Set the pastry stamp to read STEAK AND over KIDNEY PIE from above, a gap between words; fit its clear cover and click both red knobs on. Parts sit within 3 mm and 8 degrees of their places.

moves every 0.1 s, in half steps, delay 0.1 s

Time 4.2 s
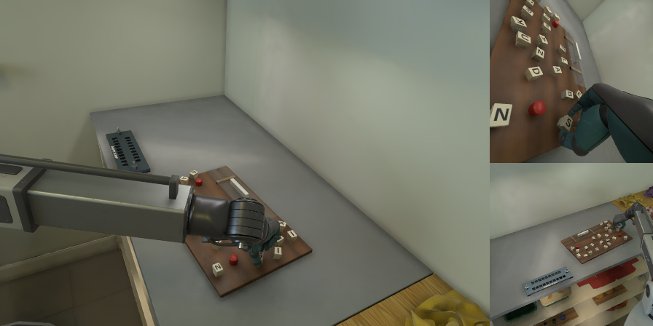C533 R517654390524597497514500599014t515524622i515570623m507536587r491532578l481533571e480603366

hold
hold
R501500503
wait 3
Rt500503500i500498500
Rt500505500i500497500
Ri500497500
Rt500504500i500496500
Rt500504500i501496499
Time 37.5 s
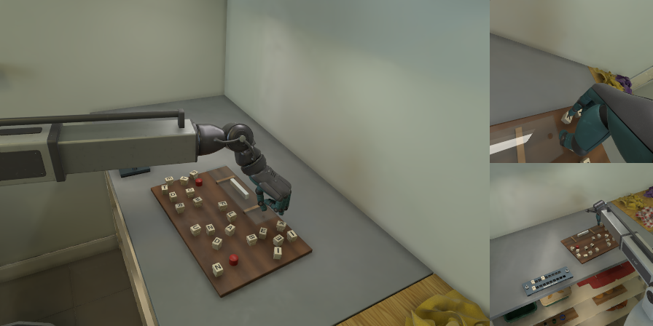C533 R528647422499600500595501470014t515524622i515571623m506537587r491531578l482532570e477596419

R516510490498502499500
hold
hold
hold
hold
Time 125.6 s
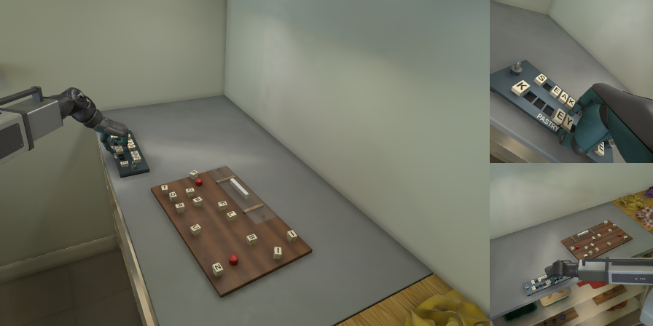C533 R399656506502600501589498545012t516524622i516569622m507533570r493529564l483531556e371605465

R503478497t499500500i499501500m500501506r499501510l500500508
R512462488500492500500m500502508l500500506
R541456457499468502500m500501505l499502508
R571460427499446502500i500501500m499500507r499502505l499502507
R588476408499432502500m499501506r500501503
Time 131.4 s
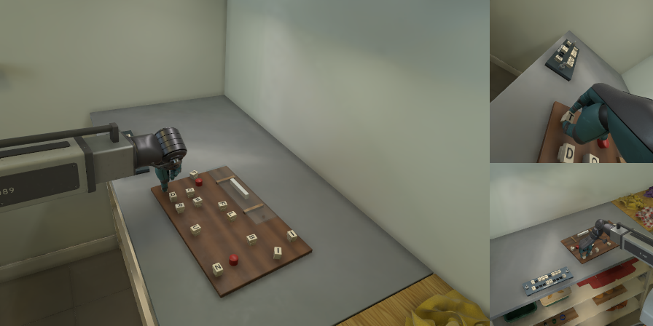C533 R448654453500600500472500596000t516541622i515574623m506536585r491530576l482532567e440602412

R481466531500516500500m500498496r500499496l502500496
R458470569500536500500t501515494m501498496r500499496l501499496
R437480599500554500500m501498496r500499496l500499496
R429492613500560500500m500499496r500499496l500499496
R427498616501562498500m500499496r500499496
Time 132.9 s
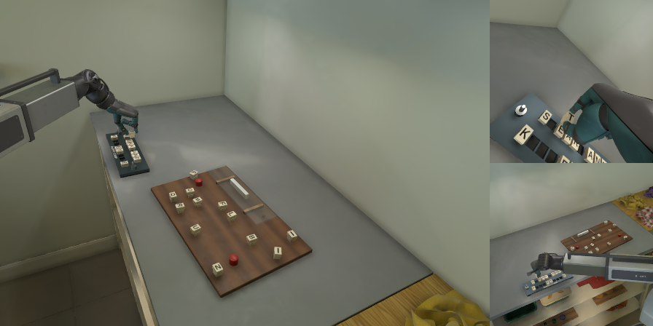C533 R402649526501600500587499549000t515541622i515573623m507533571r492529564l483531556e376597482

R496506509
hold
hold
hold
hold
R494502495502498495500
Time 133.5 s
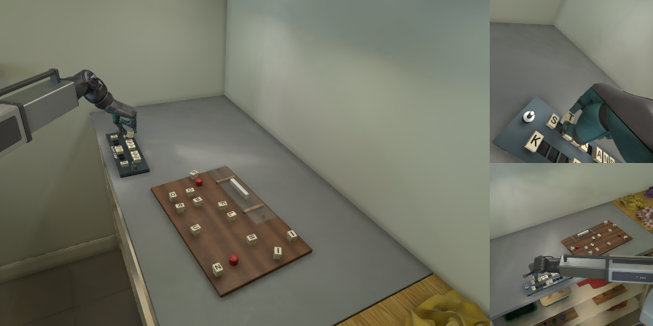C533 R401650528501600500589499545000t515541622i515574623m507533571r492529564l483531556e373599487

R483502490507496490500
R486500492t502514495
hold
R503500499500500500500
hold
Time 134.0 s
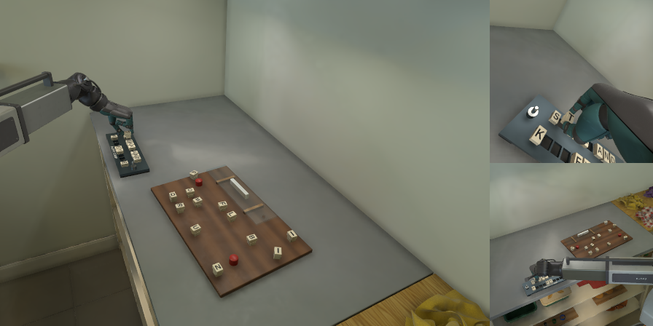C533 R398650527506600503588494547000t515541622i515573623m507533571r492529564l483531556e370601484

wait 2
R502502501
R503506499498498504500
R503510499
R503510499
R503510499499500502500
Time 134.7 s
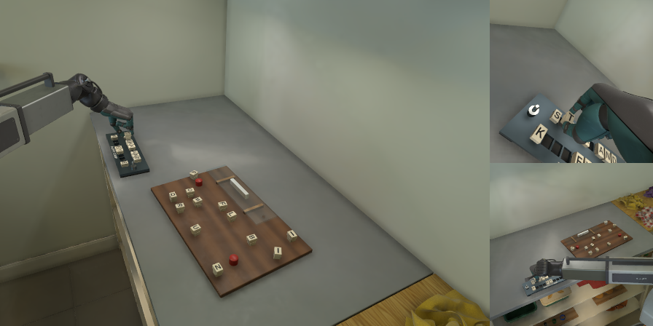C533 R398652527504600502588495548000t515541622i515573623m507533571r492529564l483531556e370601484

R503510499
R503512499
R502512501
R502512501
R503510499
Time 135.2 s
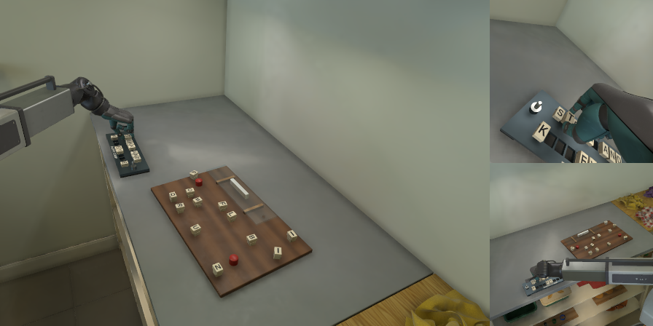C533 R398655527503600502588496548000t515541622i515573623m507533571r492529564l483531556e371604484

R503506499
hold
Rt501513495
hold
Rt500510496i501489498
Rt500503499i500496500r500500499
Rt500499500i500501500r500499500
Rr499500500
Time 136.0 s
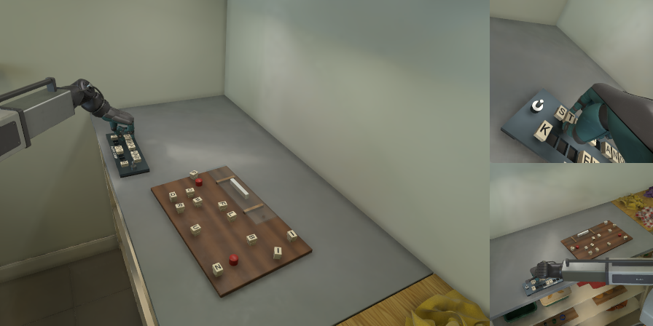C533 R398656527503600502588496548000t515540622i515574623m507533571r492529564l483531556e371605484

Rt500499500i501500500r500500499
Rt500498500i500501500r500501499
Rt500496500i500502500m500500501r500501500
Rt500489500i500506500m500500503r500500503l500500502
Rt500484500i500504500m500502506r500501506l500499506
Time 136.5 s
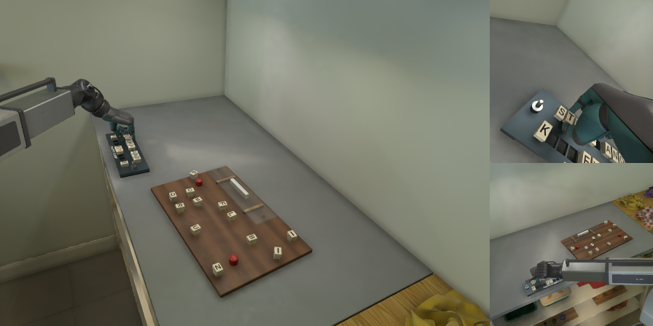C533 R398656527503600502588496548001t515539622i515577623m507532571r492529565l483531556e371605484

Rt500481499i500501500m500502509r500501506l499500510
Rt500484499i500498500m500502507l500500505
Rt500488499i500497500m500502505r499501503l500501507
Rt500500501i500497500m500501506r499501503l500501506
Rt500506501i500497500m500501506r499501503
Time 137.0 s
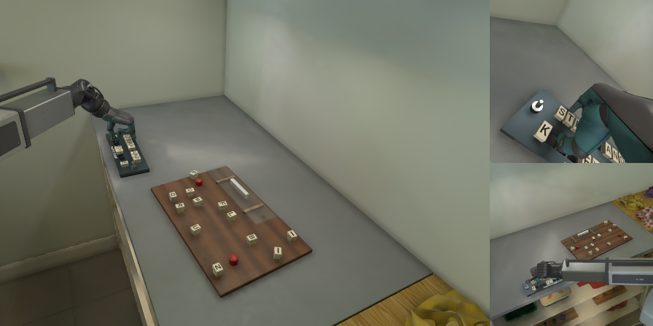C533 R398656527503600502588496548025t515517621i515579623m507535580r492530572l482531565e371605484

Rt500508501i500497500r500501503
Rt500507500i500497500r500500502
Ri500497500
Ri500497500
Rl500501501
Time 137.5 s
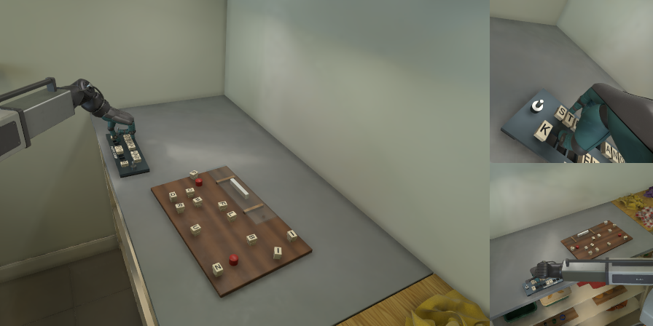C533 R398656527503600502588496548016t515524622i515575623m507536586r491531578l482532570e371605484

Rt499501500
Ri499498500
Ri499497500
R501500498
R503486497i500497499
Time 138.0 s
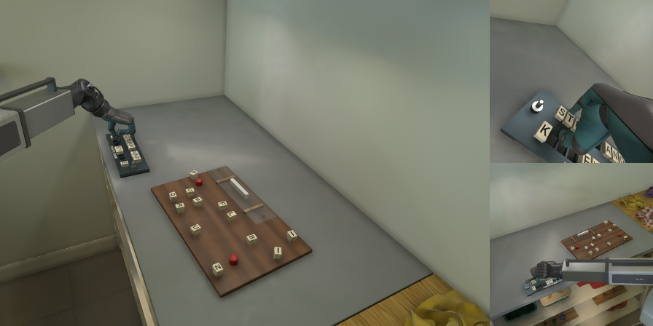C533 R398656527503600502588496548015t515525622i514573623m507536586r491531578l481532570e371605484

R510468492500498500500t500499500
R543462469500492500500i501498499
R578468443499486502500i500501500
R602480425499484502500
R609492420499482502500
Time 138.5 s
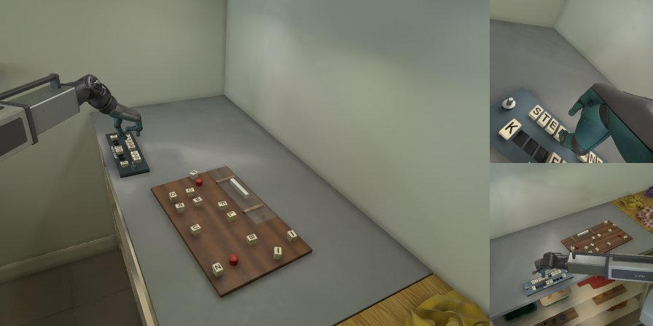C533 R409649518503600502584497554014t515524622i515571622m507536586r491531578l481532570e379599477

R612498417499480502500
R612500417497480501500
R612500419498482499500
R612500419500482500500
R612500417499480502500
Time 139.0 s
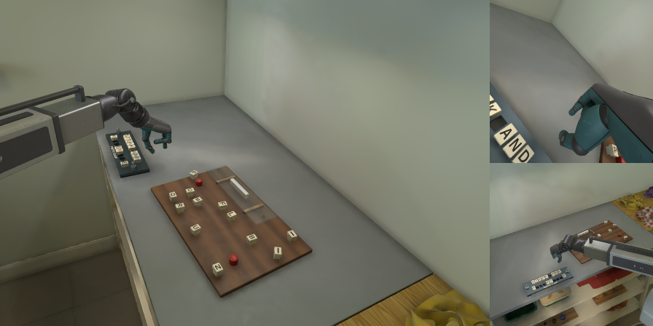C533 R441649495501600501573498569015t515524622i515572623m507536586r491531578l481532570e411598450

R612500417497480501500
R605500423497482501500
R592500432497484501500
R567500449498488499500
R544500467
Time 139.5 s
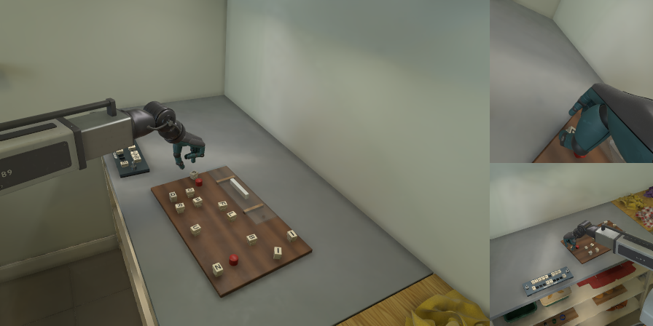C533 R464649477500600500562500579015t515524622i515572623m507536586r491531578l481532570e432597436

R520500485500498500500
hold
hold
R502500501
hold
hold
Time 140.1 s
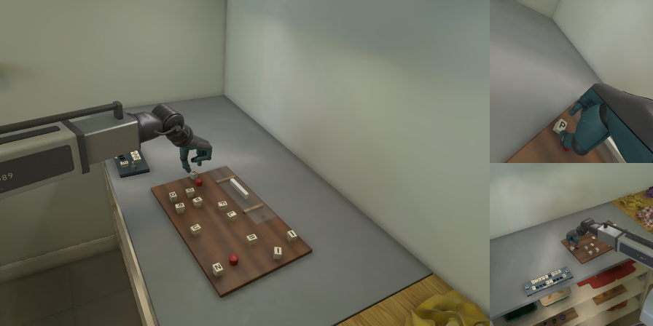C533 R468649474500600500560500580015t515524622i515572623m507536586r491531578l481532570e437597432

R503510499500498500500
R503522499500496500500
R503528499
R500526500
R500516500
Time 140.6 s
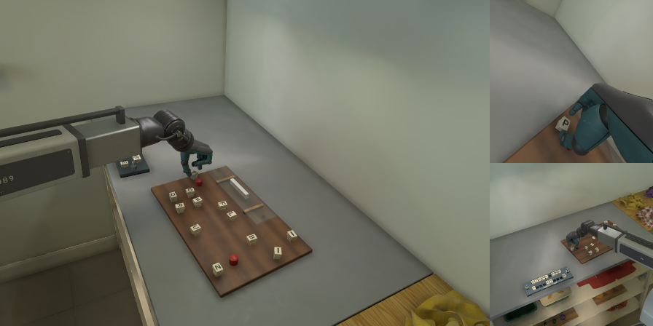C533 R468654474500600500559500581015t515524622i515572623m507536586r491531578l481532570e437602432

hold
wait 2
Rt500504500
Rt500505500i500498500
Rt500505500
Rt500504500
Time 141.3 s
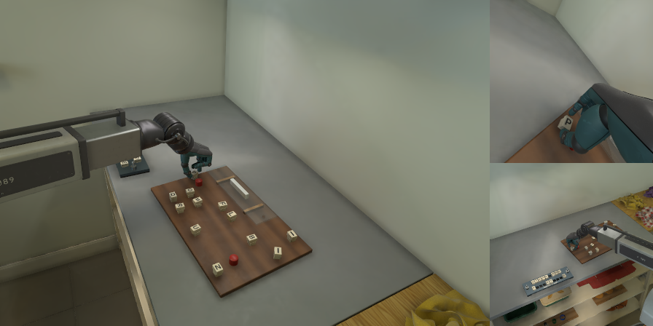C533 R468654474500600500559500581010t515528622i515570623m507536586r491531578l481532570e437602432

Rt500504500i500498500
Rt500504500
Rt500504500
Rt500504500i500498500
Rt500501499i500501500
Rt501505498i501495500m500500499r500500498l501500499
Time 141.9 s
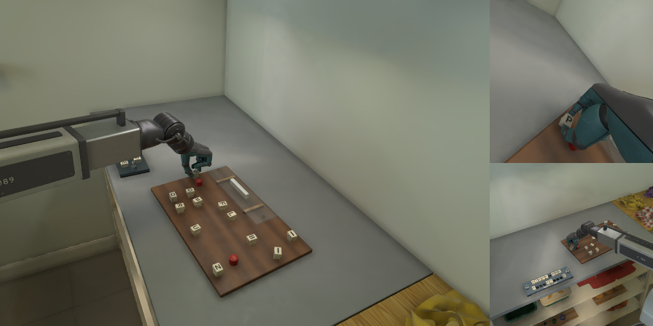C533 R468654474500600500559500581004t515533622i515569623m507536586r491531578l481532570e437602432

Rt501511496i502489498m500498496r500499496l502499496
Rt501513495i502485497r500499496
R500492500m500498496r500499496l502499496
R497476501500502500500t502514495i502486497m500498496r500499496l502500496
R474468510500506500500m500498496r500499496l501500496
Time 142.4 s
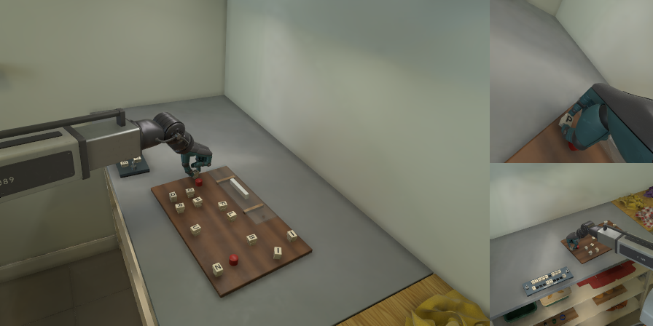C533 R468654474500600500559500581001t515535621i515567623m507534582r491530574l483531566e437602432

R434468525500514500500m500499496r500499496l501499496
R400478536500520500500m500499496r500499496l501499496
R383488539500524500500m500499496r500499496l501500496
R378496541500526500500m500499496r500499496
R379500544500526500500m500499496r500500496
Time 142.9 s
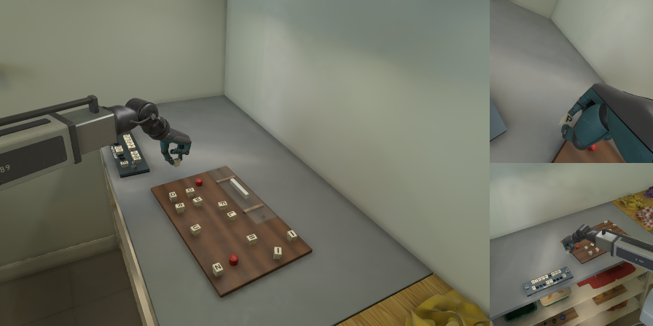C533 R449647480500600500569500572000t515535621i516567623m507532576r492529569l484530559e418596438

R379502544500526500500
R380500542499526502500m500500497r500500496l500500499
R385502540499524502500
R400504536500522500500
R423510529502518501500m500501498
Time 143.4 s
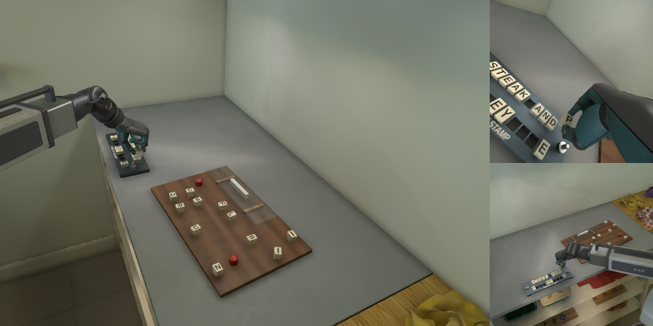C533 R417647492501600500584500554000t515535621i516567623m507531571r492528565l483531556e387596450

R452514518501510503500
R476514509499504502500
R492508503499502502500
hold
hold
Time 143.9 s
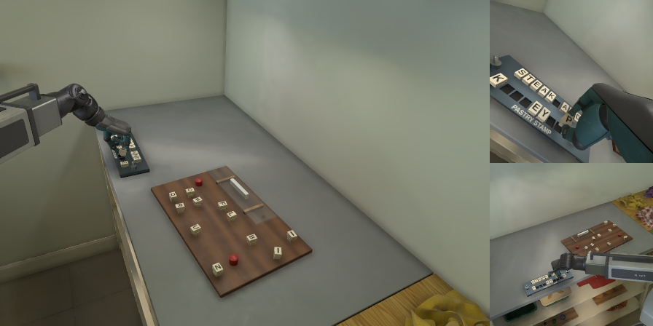C533 R404650496501600500589499546000t515535621i516567623m507532569r492528565l483531556e376599456

hold
hold
R501502498501500498500
R497504497502502496500
R495506496502504495500
R497508497502502495500
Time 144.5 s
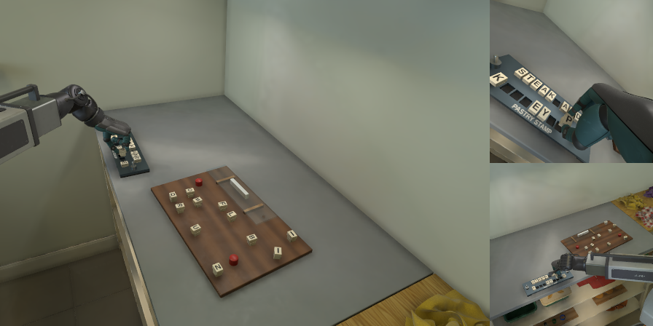C533 R404651496502600500589498545000t515535621i516567623m507532569r492528565l483531556e375599455

R499510497
R501512498
R502512501
R502512501
R503512499500502500500
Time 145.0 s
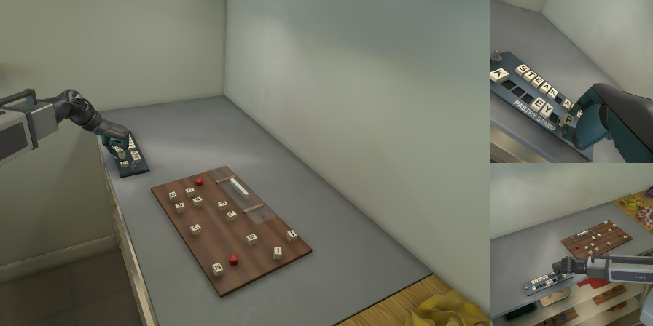C533 R403653496504600501589495544000t515535621i516567623m507532569r492528565l483531556e373602455

R503512499t503513495i501486497
R503512499
R502508501
hold
hold
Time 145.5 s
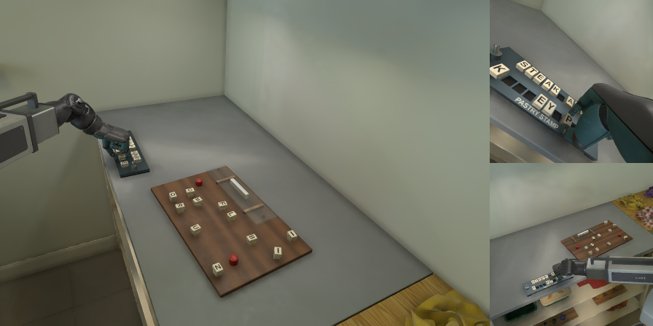C533 R403656496505600501590495544000t516535621i515567623m507532569r492528565l483531556e373605455

R503500499t501512496i502487497
Rt501506498i501494499r500500499
Rt500499500i500501500r500500501
Rr499500500
Rt500499500r500500499
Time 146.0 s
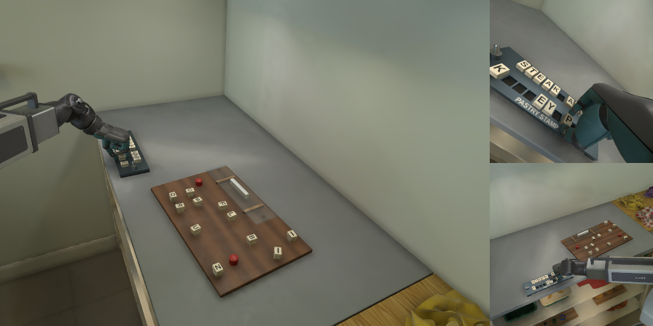C533 R403656495504600501590495544003t516533622i515569623m507532569r492528565l483531556e373605455

Rt500499500i500501500r500500499
Rt500498500
Rt500496500i500503500
Rt500496500
Ri500501500
Rt500498500i500499500
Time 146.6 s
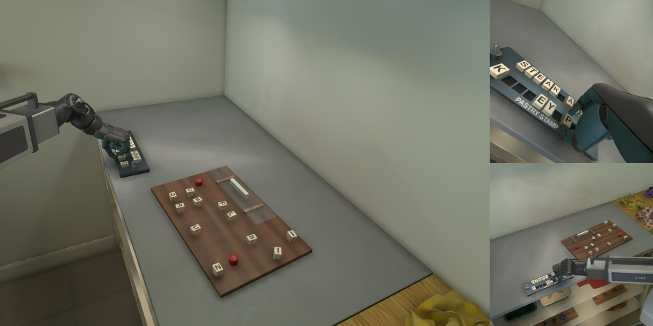C533 R403656496504600501590495544007t516530621i515572623m507532569r492528565l483531556e373605455

Ri500498500
Ri500497500
Rt501500500i500497500
Rt500501500
hold
hold
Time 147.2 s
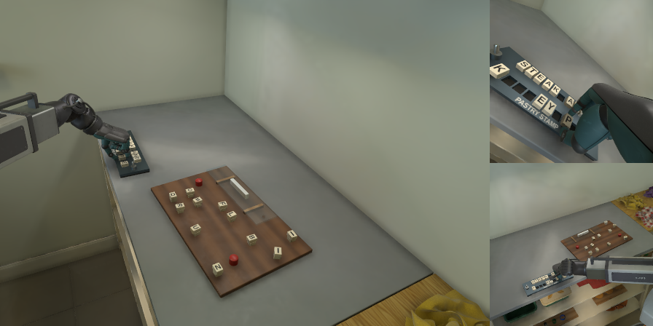C533 R403656496504600501590495544007t516529621i515569623m507532569r492528565l483531556e373605455

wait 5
R503498499
R505482498
R513466491500504500500
R543462463499516502500t500497501i500501500m500500503r500500503l499500504
R574470433499528502500t500495501i500502500m500502511l500500505
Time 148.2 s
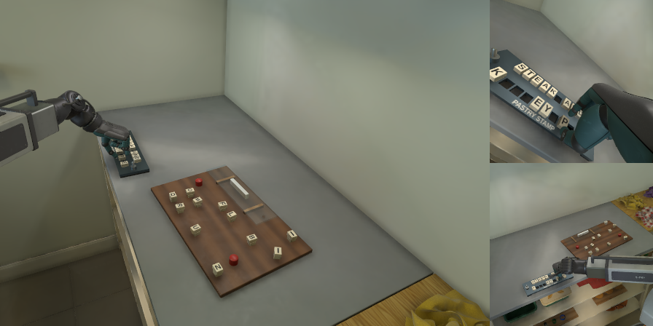C533 R405652494504600501591495542006t516530621i515569623m507532569r492528565l483531556e376600453

R594482413499536502500t499495500m500501508r499502509l500501510
R600492405500540500500t499496500i500502500m500500508l500501505
R599500402500542500500m499500506r500501505l500500503
R599502398498542499500m499501505r500501503l500500504
R595502396497540501500r500501503l500501506
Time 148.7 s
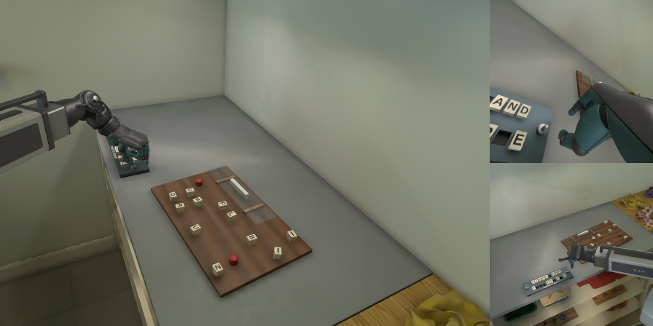C533 R429648470503600501600497509013t515524622i515571623m507533582r492530575l483531565e393598439

R594500395499540502500m500501502
R593500393500542500500m500501502
R591500392498542499500m500501502
R589502391498542499500m500501502
R588502388498542499500m500502502
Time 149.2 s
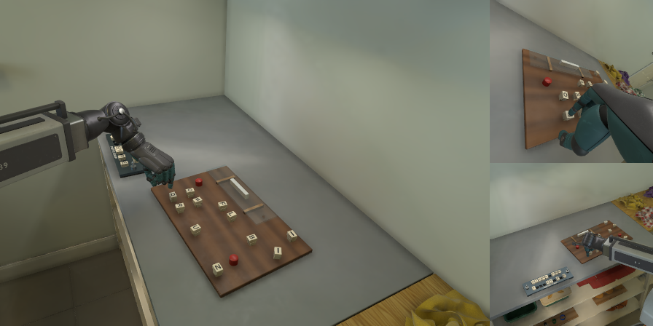C533 R450648445502600500597498476015t515524622i515572623m506534585r491531578l482532570e408597428

R584502387498540499500
R583500384500542500500
R579500384500542500500
R578500382497542501500
R575502383497542501500
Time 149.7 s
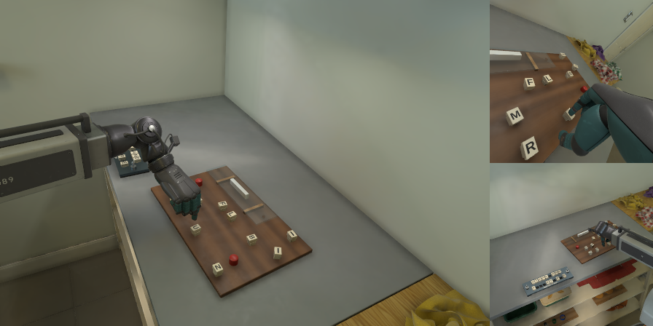C533 R472648415501600500582500442016t515524622i515572623m506536587r491531578l482532570e428597412

R573502384498542499500
R568502388498540499500
R558500401500534500500
R541500429500524500500
R527500455498516499500
